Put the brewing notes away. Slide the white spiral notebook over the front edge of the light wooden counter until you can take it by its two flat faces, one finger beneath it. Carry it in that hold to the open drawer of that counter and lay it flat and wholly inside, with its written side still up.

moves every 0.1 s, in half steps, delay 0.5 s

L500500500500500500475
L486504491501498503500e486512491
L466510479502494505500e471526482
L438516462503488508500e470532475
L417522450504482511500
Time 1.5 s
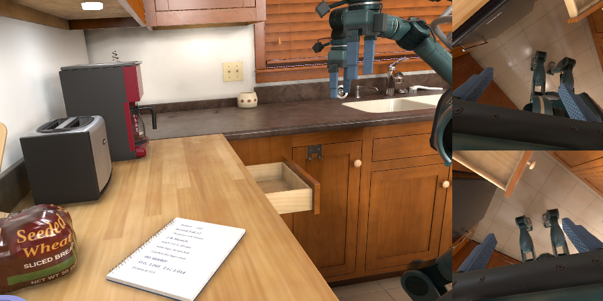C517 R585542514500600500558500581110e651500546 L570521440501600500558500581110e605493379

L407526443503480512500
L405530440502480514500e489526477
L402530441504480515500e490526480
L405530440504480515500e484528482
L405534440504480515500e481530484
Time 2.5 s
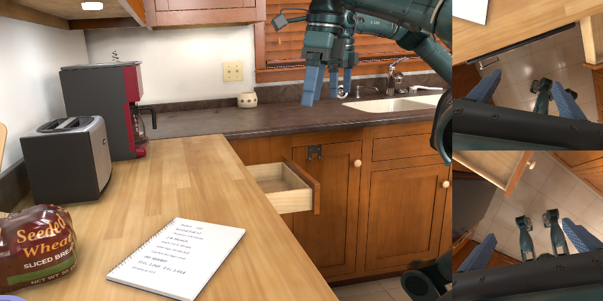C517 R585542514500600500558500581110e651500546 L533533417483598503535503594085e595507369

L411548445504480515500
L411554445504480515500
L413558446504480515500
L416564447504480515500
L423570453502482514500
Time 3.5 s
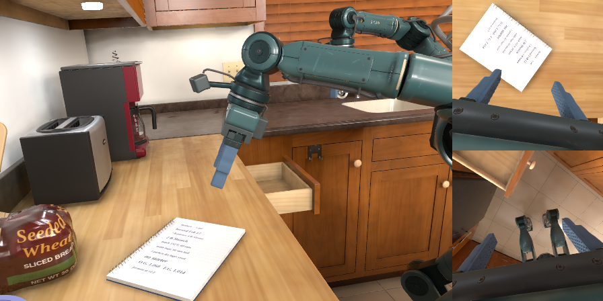C517 R585542514500600500558500581110e651500546 L487560387459591498499501600085e581523368

hold
hold
hold
hold
L496518498
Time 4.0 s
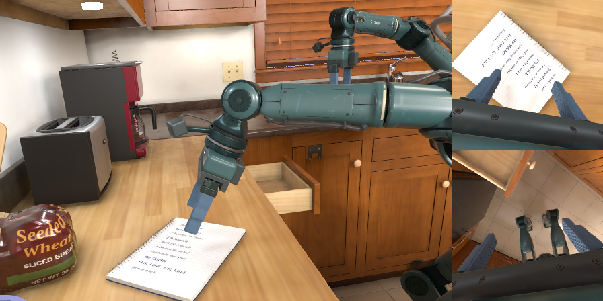C517 R585542514500600500558500581110e651500546 L479572382456590497494500600085e577528369

L494534495500498500500
L496540494
L497532496
L498528499
L500526500
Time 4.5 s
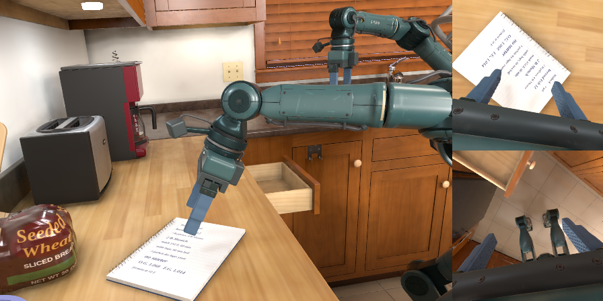C517 R585542514500600500558500581110e651500546 L478572382455589497494500600085e577528369

L500522500
L502520501
L505520509503494495500
L509522518504488486500
L515522529505480480500
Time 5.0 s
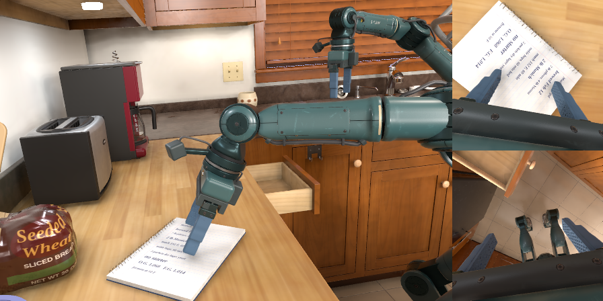C517 R585542514500600500558500581110e651500546 L478582381455589497493500600085e576531368

L521524536507474477500
L523524540508470473500
L525524541510470474500
L524526542512470475500
L521526539512470475500
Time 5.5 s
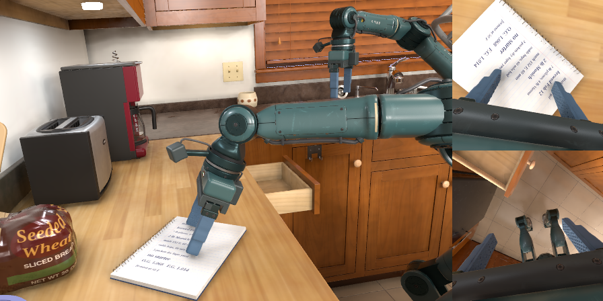C517 R585542514500600500558500581110e651500546 L479582384460591494486500599086e574529372

L522526537514470476500
L522526537516470476500
L522526537516470476500
L521526541517470479500
L521526539518468480500
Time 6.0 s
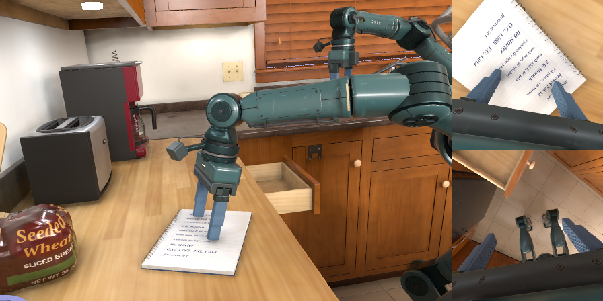C517 R585542514500600500558500581110e651500546 L485582395481598492461500592085e568523384

L521524539518468480500
L521522539520468481500
L521522536519470483500
L521522539521470483500
L521522534521470483500
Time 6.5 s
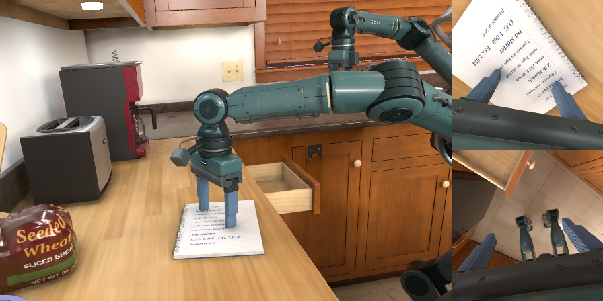C517 R585542514500600500558500581110e651500546 L490582404501600500439501579085e563524392

L523522535523470484500
L523522535525470485500
L521522534524470487500
L521522534523470489500
L523522535523470489500
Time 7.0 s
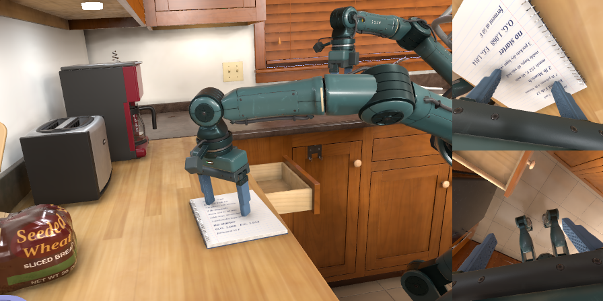C517 R585542514500600500558500581110e651500546 L495582413513598516420501560085e562526393

L521522534524470491500
L519522526519474493500
L515522520514480493500
L507522512
hold
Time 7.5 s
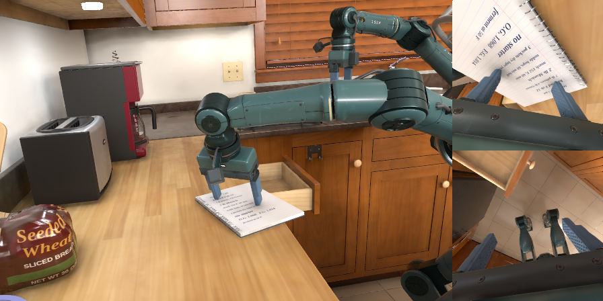C517 R585542514500600500558500581110e651500546 L501581422516591538408500538085e565527386

L503524504500498500500
hold
hold
L503504504
L503488504502498501497
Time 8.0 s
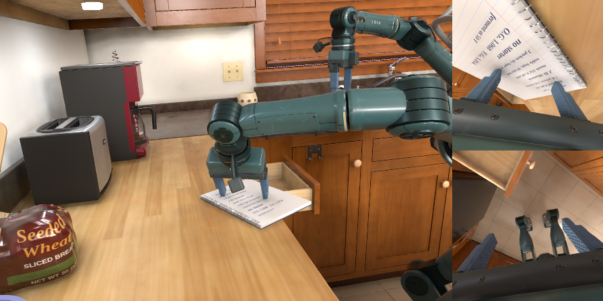C517 R585542514500600500558500581110e651500546 L504581426514586550403501526085e568528380

L504478500506504510500
L510474494512512521491
L516478490516516527500e533536440
L517482488518516528495e537558436
L519482487517516530500
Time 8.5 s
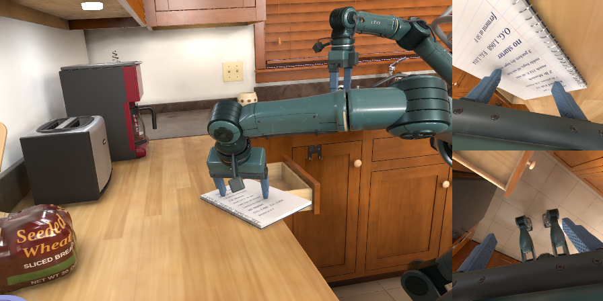C517 R584542514501600500558500581110e651500546 L504581426514586550403501526084e569528379

L522484486519516531495
L526486488519518529500
L525490490521518530494
L526490488519514529500
L527492484519512529495
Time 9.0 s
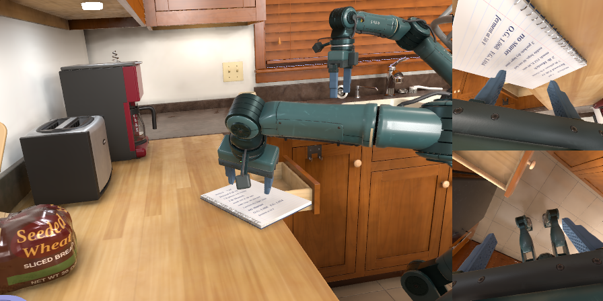C517 R585542514500600500558500581110e651500546 L507575424503581559409477535070e575535368

L531492481521512530500e525590512
L532494480524510529494
L533494478524508529500
L534496479522506528494
L536498479521502530500
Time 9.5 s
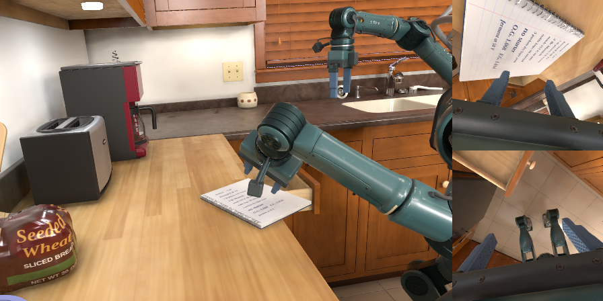C517 R585542514500600500558500581110e651500546 L515572421490566574427444540054e581575363

L537500478523500531500
L538502476523496531500
L539506474521492530500
L537514473519486531500
L534520474515482529500
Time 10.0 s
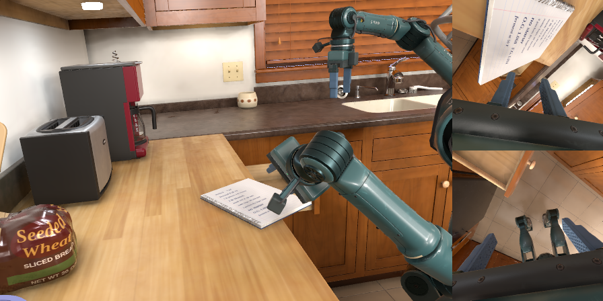C517 R585542514500600500558500581110e651500546 L524570416479544587449419529042e590597368

L528528478512480530500
L521534479509478528500
L511540485507474528500
L504542491505474527500
L498536495501480521500
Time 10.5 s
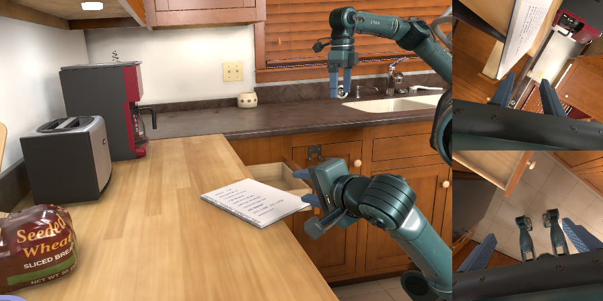C517 R585542514500600500558500581110e651500546 L533573409460519590473404509042e604615379

L495526497499486515500
L496514498
hold
L500500500
hold
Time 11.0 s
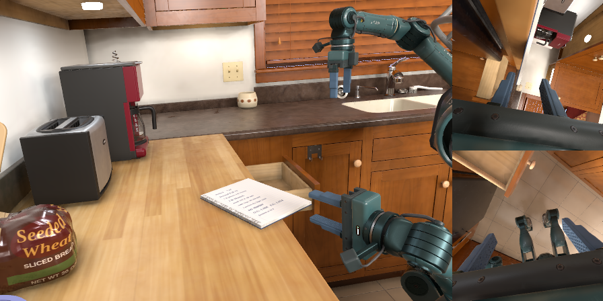C517 R585542514500600500558500581110e651500546 L536582406439502579496400500042e617627396

L497500505500500500492
L482498520
L467496537500502500487
L461498546
L463500545500502500500
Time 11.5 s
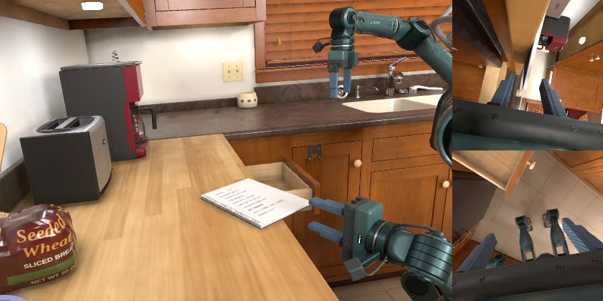C517 R585542514500600500558500581110e651500546 L536584405437500578500400500042e619628399

L472500536
L482500525
L492500512
L498500504500500500497
L500500500500500500497
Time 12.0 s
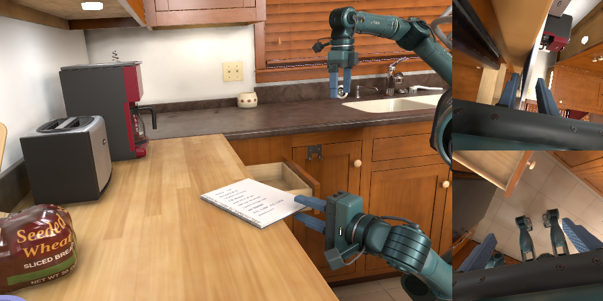C517 R585542514500600500558500581110e651500546 L528584415438500578500400500029e614628401

L500500500500500500474
hold
hold
hold
hold
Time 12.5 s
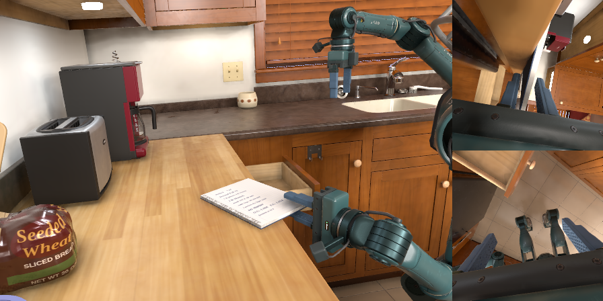C517 R585542514500600500558500581110e651500546 L526584418438500579500400500026e613628403

hold
L504486502
L507472508502502501500e488498501
L512458535502510501500e478494501
L518452566501520503500e469492501
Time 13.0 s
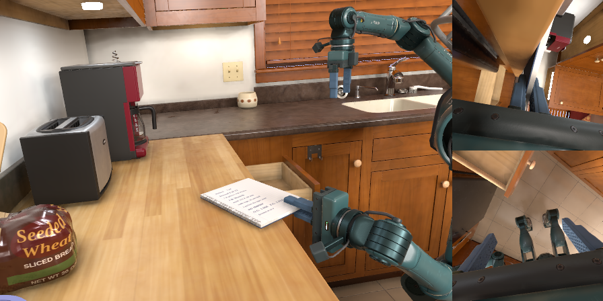C517 R585542514500600500558500581110e651500546 L526584418438501579500400500008e613628402

L521460592499526502500e470494508
L521476605500530500500e474496519
L521486611502530501500e478498527
L522494612502530501500e481500531
L522498612500530500500e481500535
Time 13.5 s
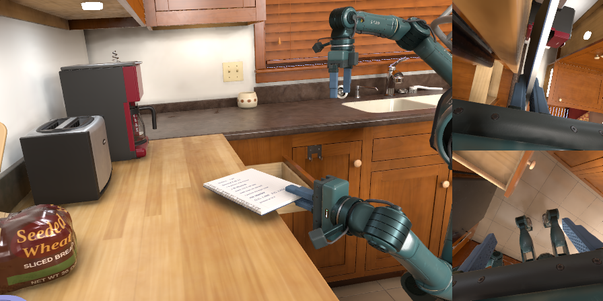C517 R585542514500600500558500581110e651500546 L528576425444500583500400500007e609627402

L522500612500528500500e478498536
L521504611497526501500e477496535
L519508610492524498500e473494534
L514510611484514497500e468488531
L512512610476504495500e466484530
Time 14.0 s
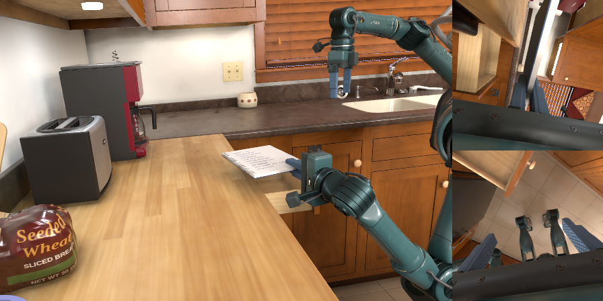C517 R585542514500600500558500581110e651500546 L534573454468501595500400500007e602626409

L511516609470500497500e459480531
L509518608467500495500e450472536
L504522604465500495500e446466545
L503524601463500494500e446460554
L501526598463500494500e450458560
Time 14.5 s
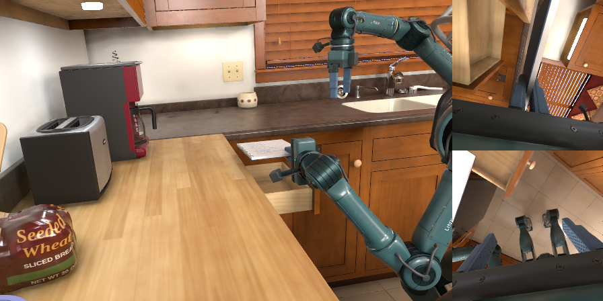C517 R585542514500600500558500581110e651500546 L538575484484513598498401513007e595624417

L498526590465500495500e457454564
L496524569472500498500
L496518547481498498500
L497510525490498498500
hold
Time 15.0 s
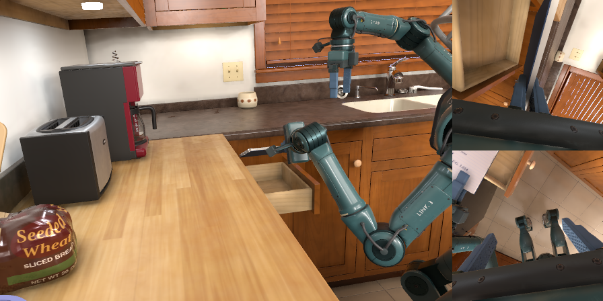C517 R585542514500600500558500581110e651500546 L540581511486545588493411544007e581615430

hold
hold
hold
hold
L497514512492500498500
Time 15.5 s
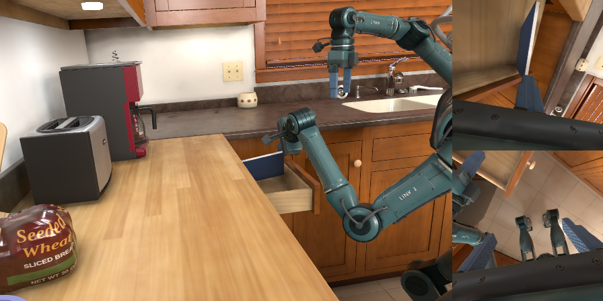C517 R585542514500600500558500581110e651500546 L539585522487559580491419558000e576608438

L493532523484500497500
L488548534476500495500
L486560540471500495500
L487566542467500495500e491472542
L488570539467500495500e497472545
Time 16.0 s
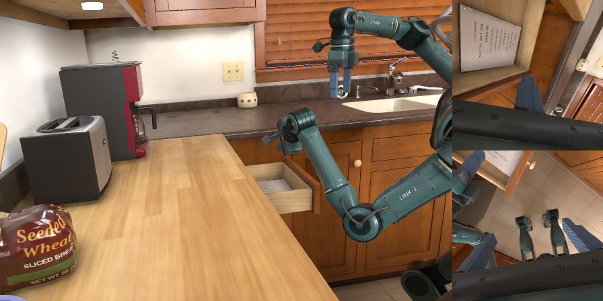C517 R585542514500600500558500581110e651500546 L539586523487560579490420560000e576608438

L490570535467500495500e493468539
L490572531467500495500e486460531
L490574526469500496500
L490576522471500495500
L492570521482500496500
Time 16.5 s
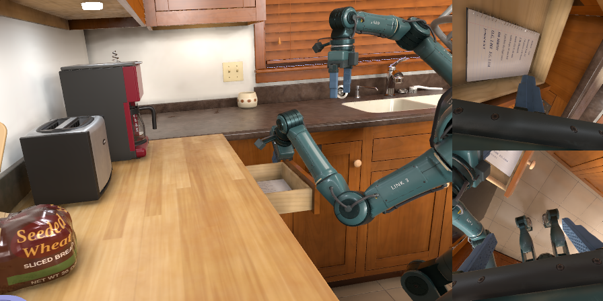C517 R585542514500600500558500581110e651500546 L536601533491580560487439579000e573601447

L496560518
L497544512
L497528505
L498512504
hold
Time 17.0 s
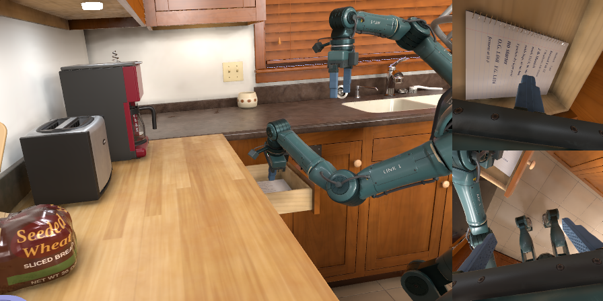C517 R585542514500600500558500581110e651500546 L533621540494593537485463592000e572592457

hold
hold
L501502498
L501508498
L500512500
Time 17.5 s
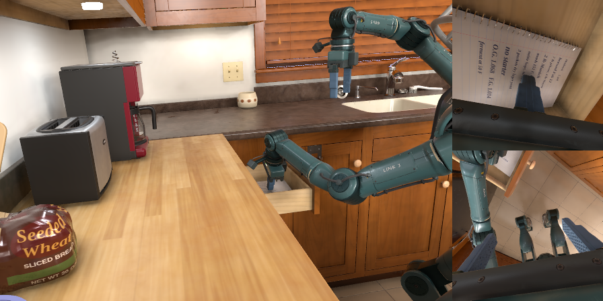C517 R585542514500600500558500581110e651500546 L533628541494593537486462592000e573593458

L500510500
L500508500
hold
L498508499
L495508497
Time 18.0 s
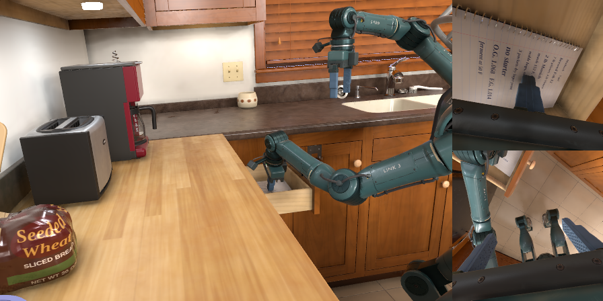C517 R585542514500600500558500581110e651500546 L533629541494593537486462591000e573594457

L488506497
L483506494
L483506494
L484506492
L484506492
